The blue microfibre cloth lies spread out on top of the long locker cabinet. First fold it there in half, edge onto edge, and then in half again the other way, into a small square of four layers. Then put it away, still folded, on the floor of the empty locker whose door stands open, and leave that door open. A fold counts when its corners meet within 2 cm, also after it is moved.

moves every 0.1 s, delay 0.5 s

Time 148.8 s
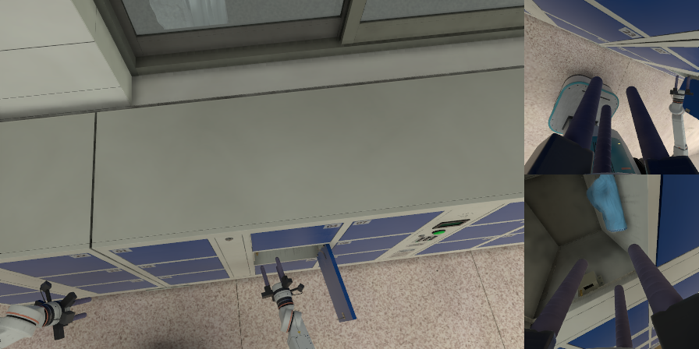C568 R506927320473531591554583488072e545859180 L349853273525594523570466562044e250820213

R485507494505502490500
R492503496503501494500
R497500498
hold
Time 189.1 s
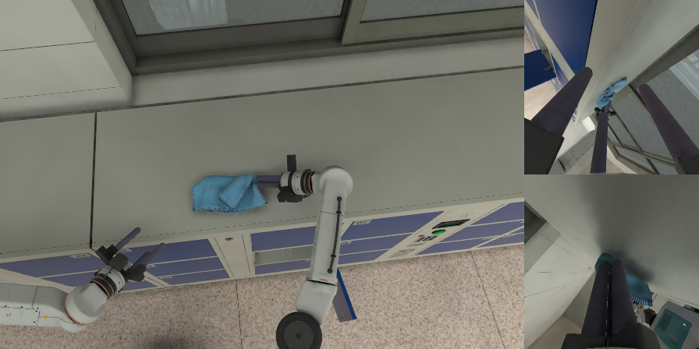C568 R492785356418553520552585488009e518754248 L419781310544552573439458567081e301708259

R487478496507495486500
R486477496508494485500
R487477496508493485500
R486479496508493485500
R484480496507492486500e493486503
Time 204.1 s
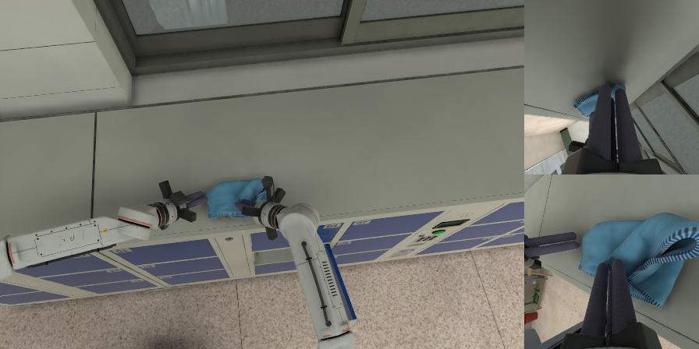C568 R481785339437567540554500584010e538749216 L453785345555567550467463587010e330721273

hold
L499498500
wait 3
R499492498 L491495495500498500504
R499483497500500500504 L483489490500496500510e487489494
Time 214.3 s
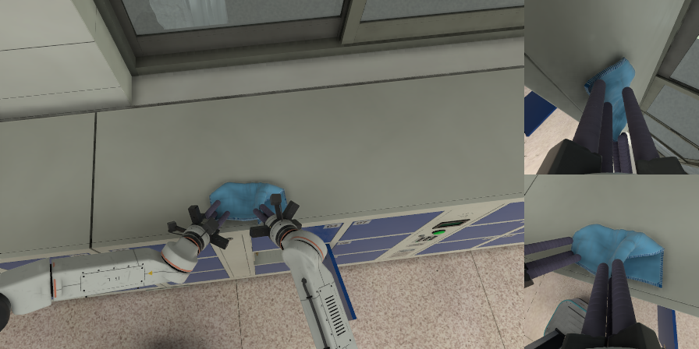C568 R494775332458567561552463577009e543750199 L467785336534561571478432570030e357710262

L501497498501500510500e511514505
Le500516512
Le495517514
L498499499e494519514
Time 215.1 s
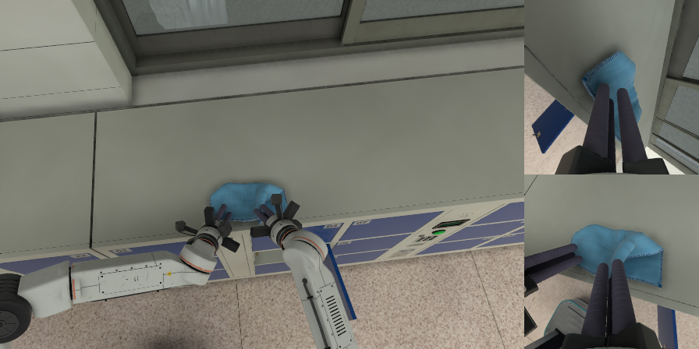C568 R494775332458567561552463577009e543750199 L469784334519566572496427568016e366714262

L499498499501500501484e499521510
L500498498501500507500e512512501
L501498498502500513500
L502498497502500514500
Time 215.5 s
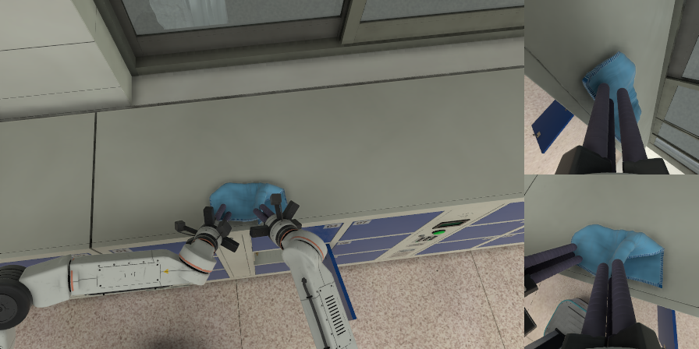C568 R494775332458567561552463577009e543750199 L469784334519566572495427568016e362721268

L501498497501500511500
hold
L498499499501500501500
L498498499
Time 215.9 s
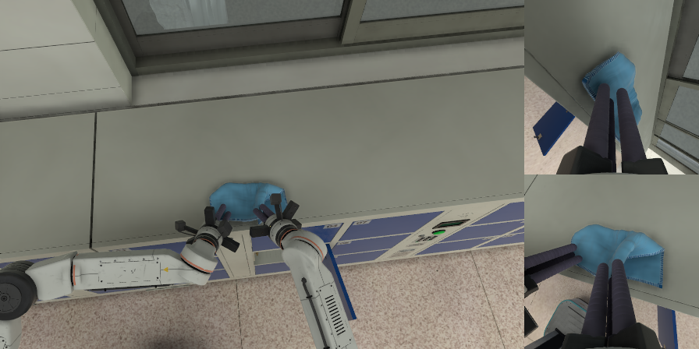C568 R494775332458567561552463577009e543750199 L469784335516567573499426568009e362728271

L499496499
L499493499e503503500
L499489499e503503500
L499486499e503500499
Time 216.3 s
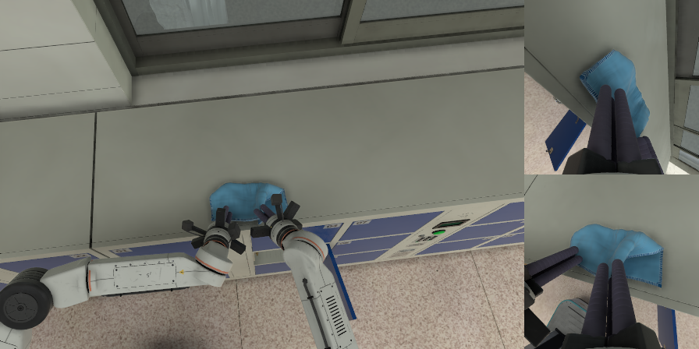C568 R495775332458567561552463577009e543750199 L470784334506567574511426567008e370727267

L499484499e503498498
L498486499
L498489499
L499493499
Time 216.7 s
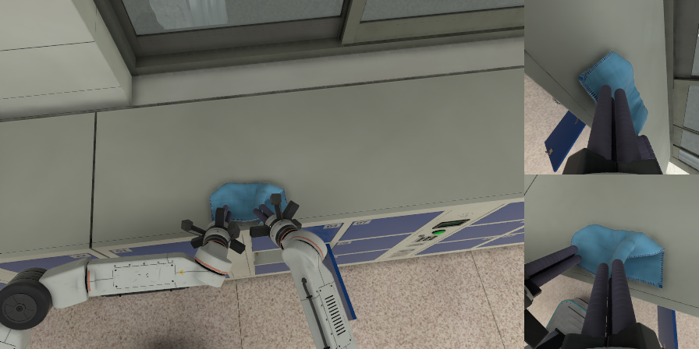C568 R494776332458567561552463577009e543750199 L470782334506567574511426566008e370727267

hold
hold
hold
hold
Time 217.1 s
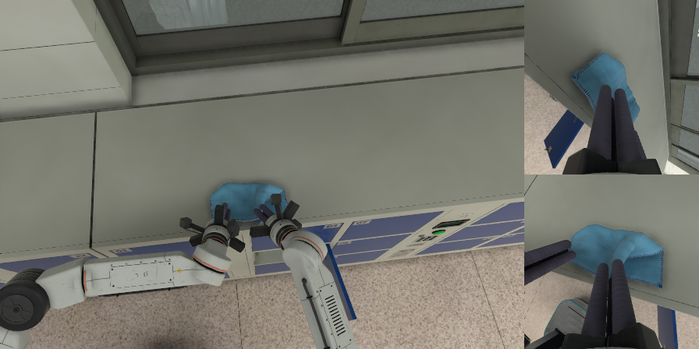C568 R494775332458567561552463577009e543750199 L470777334506567574511426566008e370725266

hold
hold
hold
hold
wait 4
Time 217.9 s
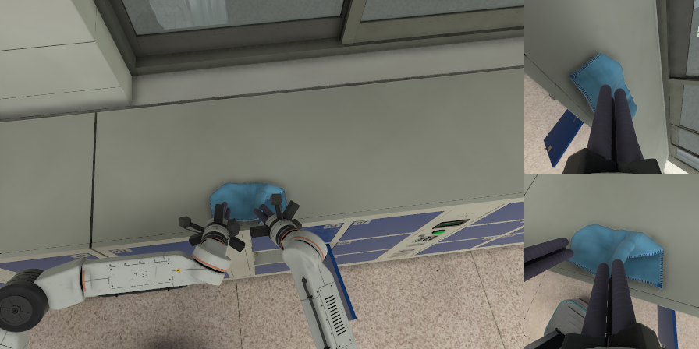C568 R494775332458567561552463577009e543750199 L470775334506567574511426566009e370725266

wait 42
L497500498499500494510
L496502498498500487511
L495502499498500485500e477504512
L496502499498500485510e477507512
L497503499498500484500e477507511
L496503499498500484510
L496502498499500484500
L496503499499500485504e478511510
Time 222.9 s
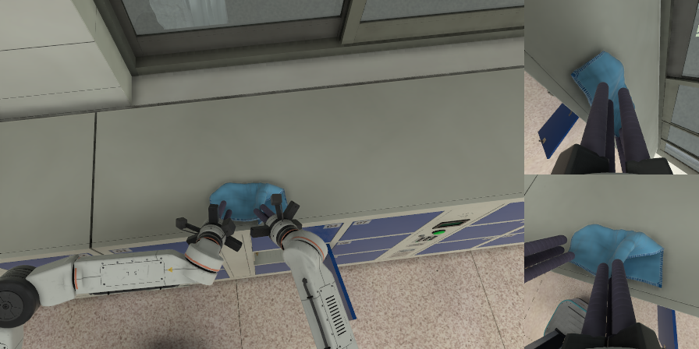C568 R494775332458567561552463577009e543750199 L469776334514567573501426567020e365724268

L496507499499500488500e483513509
L497511499499500492500e490513507
L499512499499500496500
L499511499
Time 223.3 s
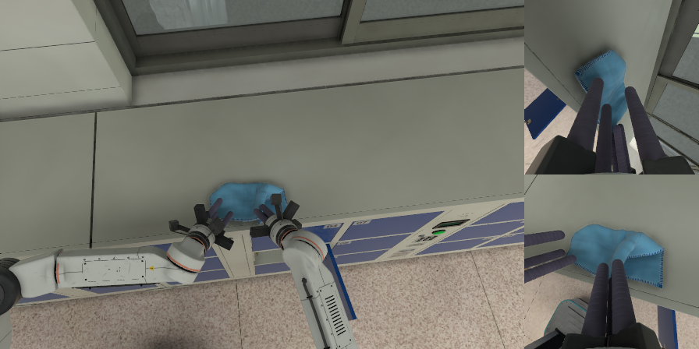C568 R494776332458567561552463577009e543750199 L468778334529563571484430569040e354726273

R498499496 L496505495
R497499493 L494502491
R496499493 L493502490
R496499493 L493502490
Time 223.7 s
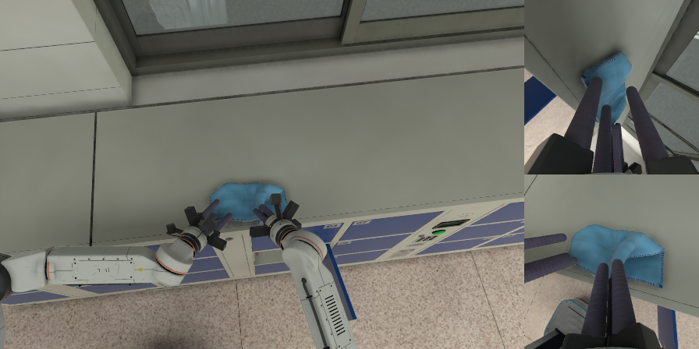C568 R494775332458567561552463577009e543750199 L467782334539559570473434570044e346730276

R496499493 L494502490
R497499494 L494502491e497502501
R498499496 L496502493e498505502
Le501504501
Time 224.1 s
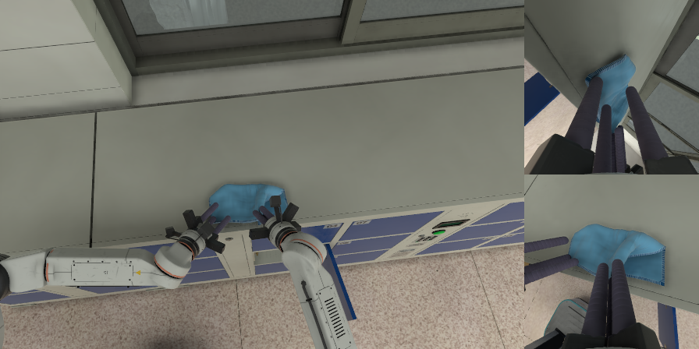C568 R494775331458567561552463577009e543751198 L466783332539559571472434570043e344730276

hold
R499498499
hold
hold
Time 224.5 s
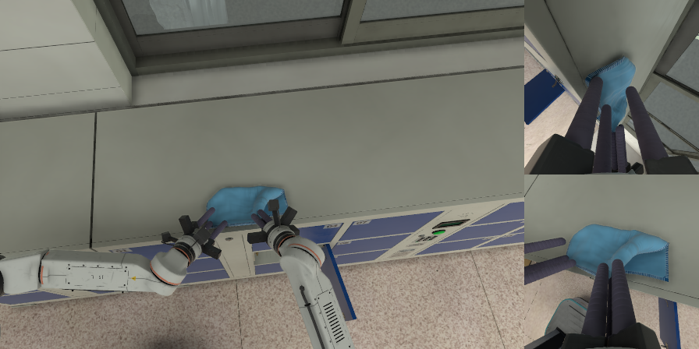C568 R493776328458567561552463577009e543752196 L464783328539559571472434570043e342729276

hold
R495502499500501500500
R492505499500502500500
R491506500500502500500
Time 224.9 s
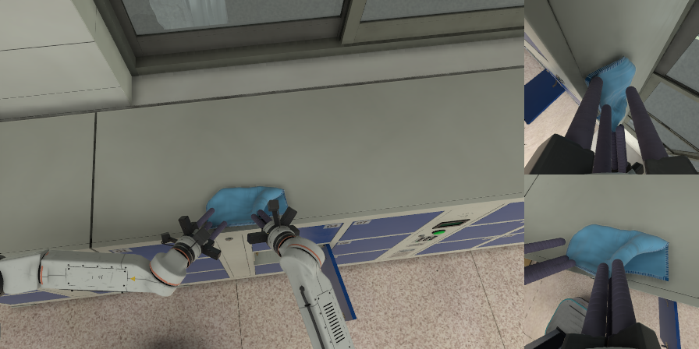C568 R493775328458567561552463577009e544752196 L464783328539559571472434570043e342729276

R492505499500502500500 L499501498500501501500
R495503499 L500496498501503505500
L500490498501505509500
L500489499502508511500
L499493500504510512500
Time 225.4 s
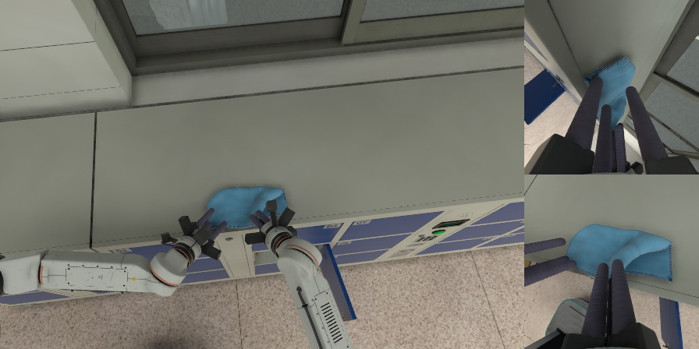C568 R491777328459567562553463576009e544752196 L464783328539559571472434570043e342729276

R498498499 L498497500504511513500
L497498501504511513500e502502501
L498498501505511512500
L498499501504511512500
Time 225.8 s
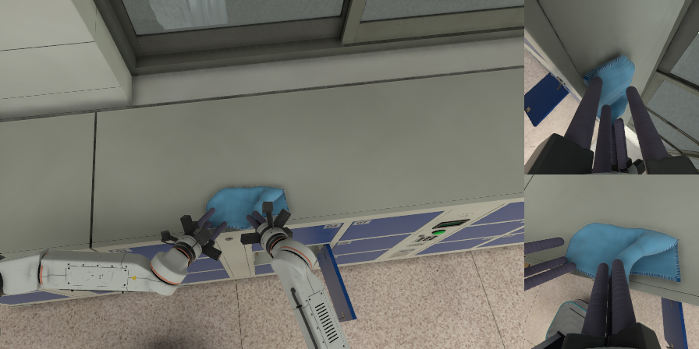C568 R489779328460567562555463575009e543752196 L464782328538561570480432570044e343727275

L498498500504510512500
L498498500504509511500
L499499500502506507500
hold
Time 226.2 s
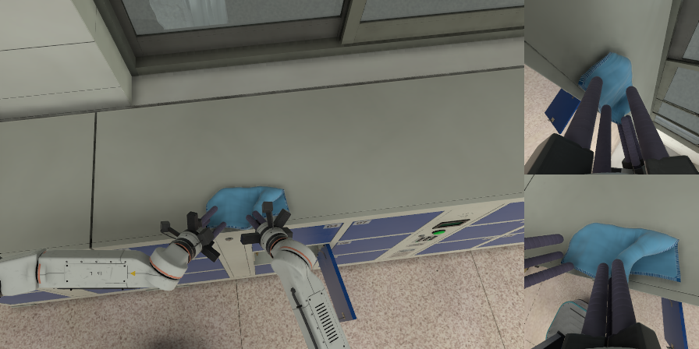C568 R489778328460567562555463575009e543752196 L464780328537564567506426567044e343725275

L499499499
hold
L499500499500499499500
L500507500500497498500e505508503
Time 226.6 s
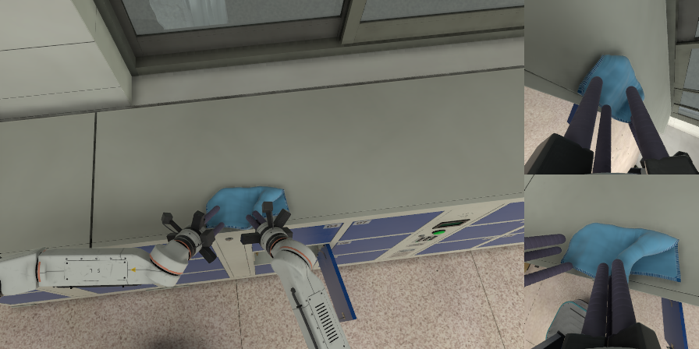C568 R489779328460567562555463575009e543752196 L463780329536567566529425560044e344724274

L501514502499495497500e507512504
L500515502499496498500
L499513500
L499507498
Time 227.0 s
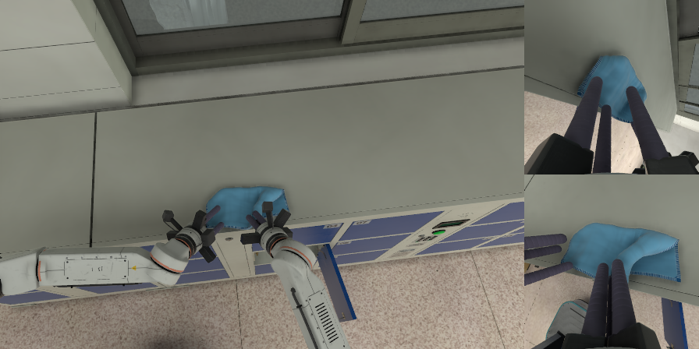C568 R489779328460567562555463575009e543752196 L464780329535567565532426559044e344724274

hold
L499504499
hold
hold
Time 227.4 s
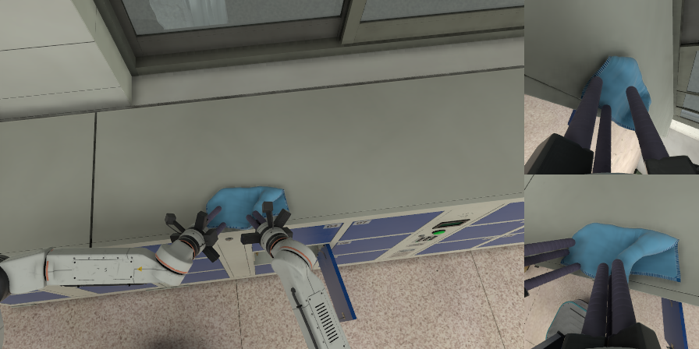C568 R489779328460567562555463575009e543752196 L464786330534567566527426562044e346727275

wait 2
L499504498499500500490
L500505498499500500481
L502505497
L502502496500500500491
L503503495
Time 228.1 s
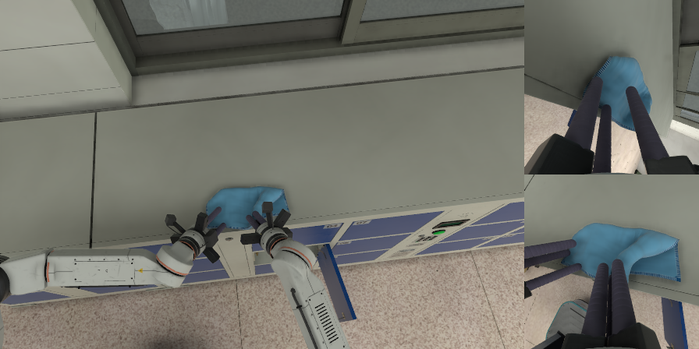C568 R489779328460567562555463575009e543752196 L464786330534566567527425561043e346727275

L503502495500500500485
L503503494
L502503495
L501503496
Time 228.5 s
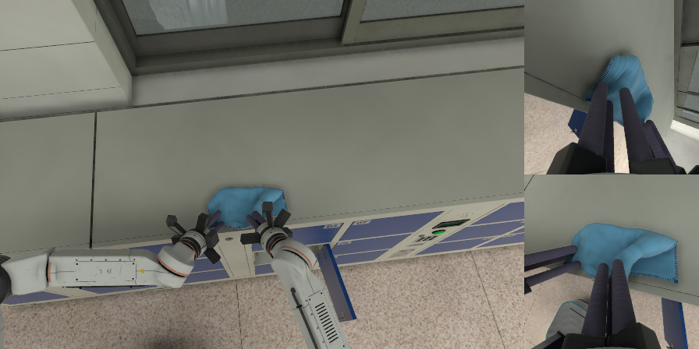C568 R489779328460567562555463575009e543752196 L465787330533567567527426561018e347727275

hold
R499499499 L500502498
L500500498
L500495498e500503501
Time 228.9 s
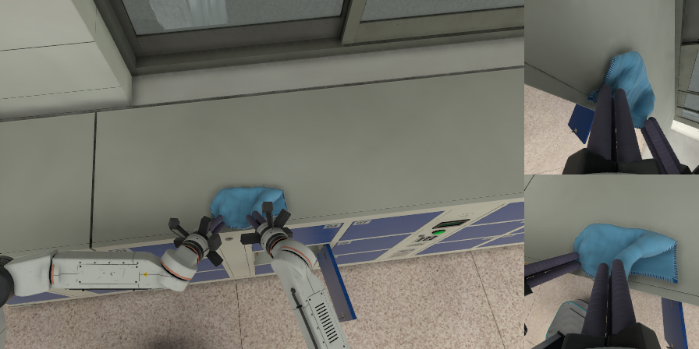C568 R489778328460567562555463575009e543752196 L466788328533566567527425561009e349727274

L500489498e500502501
L499482499
L498479499
L498482499
L499487499
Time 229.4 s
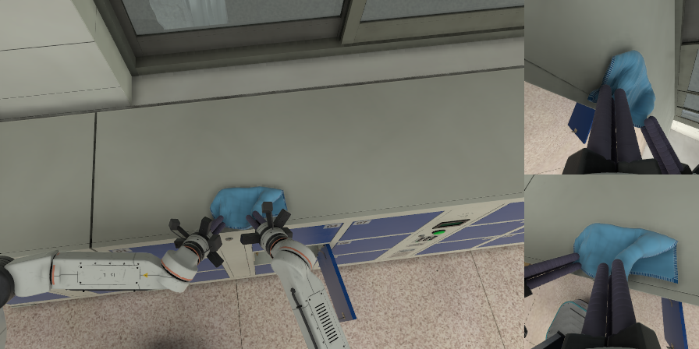C568 R489779328460567562555463575009e543752196 L466788328533567567527425561009e349727274

L499493499
hold
hold
hold
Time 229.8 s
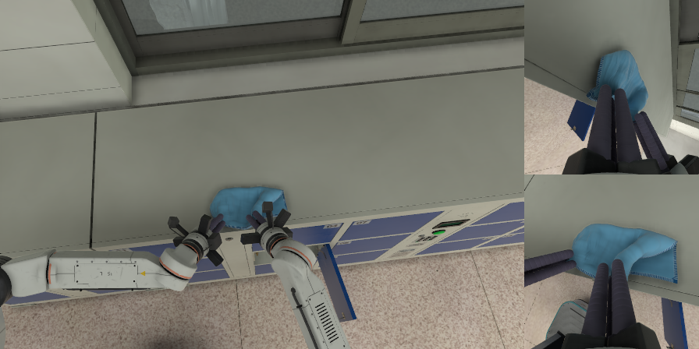C568 R489778328460567562555463575009e544752196 L467781327533567567527426561009e348725274

hold
hold
hold
hold
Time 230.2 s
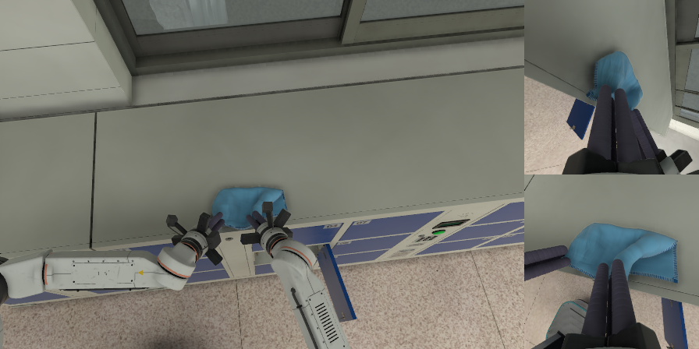C568 R489779328460567562555463575009e544752196 L467778328533567567527426561009e348723273

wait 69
R499489503500501500500 L497489502500498500500
R500478508500503500500 L495479506500496500500e505495496
R499470511500503499500 L493471508501494501500e507493495
R499466512501503499500 L492468509501493501500e509491493
R498465513501503500500 L492466510501494501500e509489492
R497465512502502501500 L493466510502495500500e508490493
R495464512503501501500e494488515 L493465510503495500500e506491493
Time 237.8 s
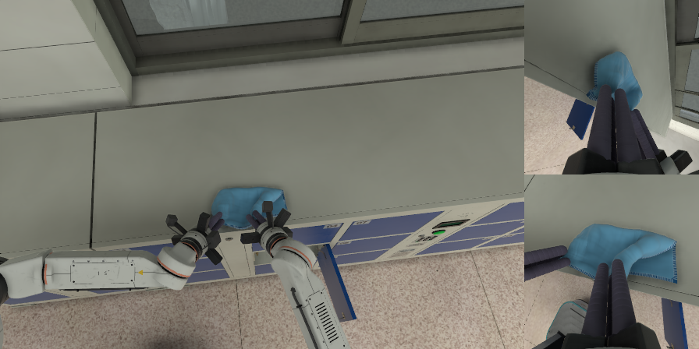C568 R489777329460567563555463575009e543751196 L466777328532567567526426562009e349722272

R494465512503500502500 L492466509503496499500e504492494
R493466512503498502500 L492466510503497499500e502493495
R491464512504498502500 L491466511504498499500e502494496
R491464512504498502500 L491466510504498499500e502494495
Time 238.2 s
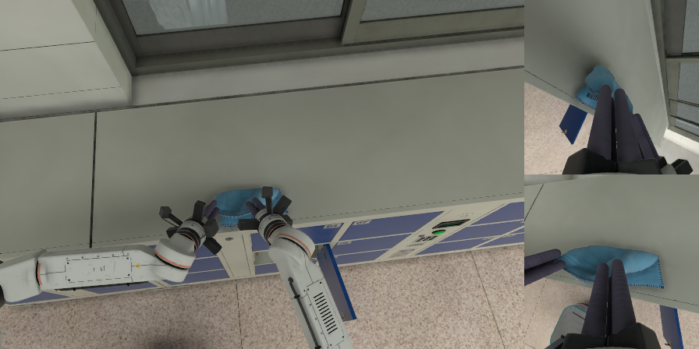C568 R489763335463567565558463572009e541744202 L464764333525567570522426563009e351718269

R491465512504498502500 L492465509504498499500e502494495
R491467514504498502500 L492467511504498499500e503495496
R489470518504498502500 L490470515504498499500e503497497
R486478524503498501500 L487476520504497499500e503501500
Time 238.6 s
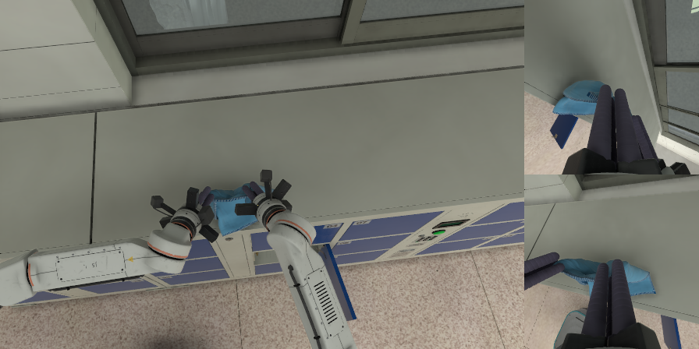C568 R487748341461564567559461571009e538738208 L461749337521564574517423561009e351713266

R484486528502498501500 L485482525503497499500e503505503
R484493531502498501500 L484491529502498499500e503508505
R485498532502498501500 L484496530502498499500e504510506
R484500531501498500500 L484499530502497500500e505511506
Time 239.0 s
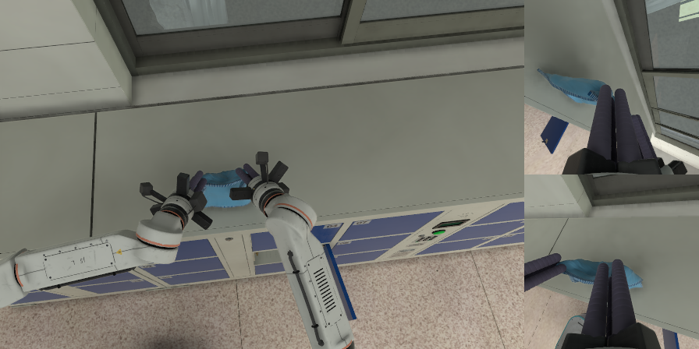C568 R484733347457559569558459571009e534732215 L458734343520559578515419557009e351709264

R484499530501498500500 L484500529502497500500e507512506
R484499530502498501500 L484499529502497500500e507513505
R484500531502498501500 L484499529501498500500e510513505
R484499531501498500500 L484500529501498499500e511513505
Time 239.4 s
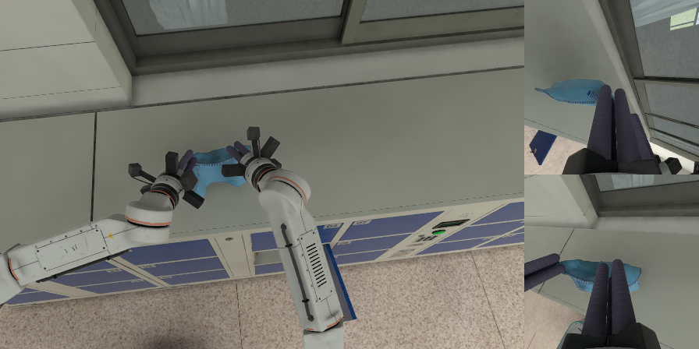C568 R478727359453556569556459572009e527727226 L452727354518556581512417555009e351710265

R485499531501498500500 L483500529501497499500e513514504
R486499527 L485499525501498500500e514513503
R489500520501499500500 L489499518502499500500e514510503
R493498509 L494499508e510507502
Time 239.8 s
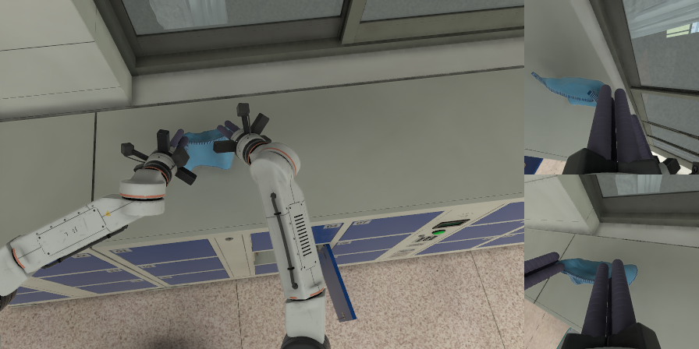C568 R471727374450555567553458574009e516726239 L445727368514554583509416554009e353714267

R498498501501500500500 L497498500501499500500e507505500
hold
hold
hold
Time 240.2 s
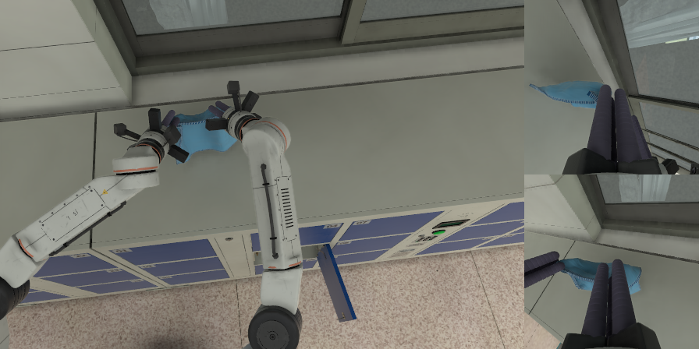C568 R465728388448554566551458575009e502726253 L439727381511554583507416554009e357719268

hold
R497500498 L497500499
R497500497
L498499498
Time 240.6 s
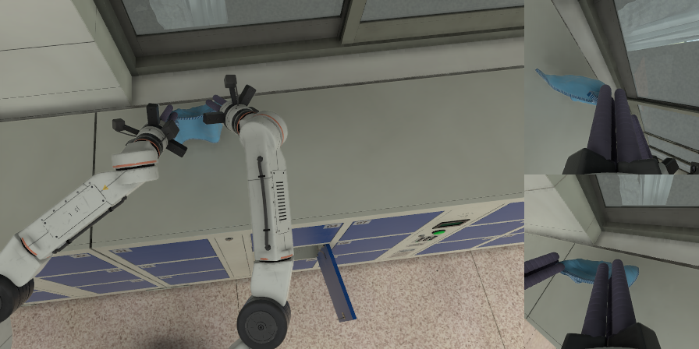C568 R464728391447553566551457575009e498727256 L438727384510553584506415552009e358720268

R498498498
hold
hold
R499499498
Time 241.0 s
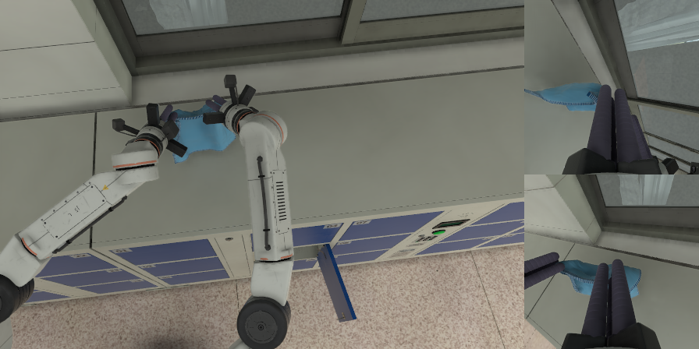C568 R463728391447553566551458575009e498727256 L438728384510553584506415553009e358720268

hold
hold
hold
hold
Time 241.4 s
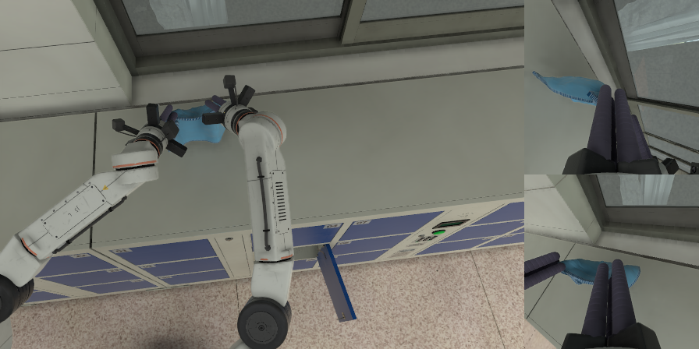C568 R463728391447553566551457575009e498727256 L438728384510553584507415552009e358720268

hold
hold
hold
hold
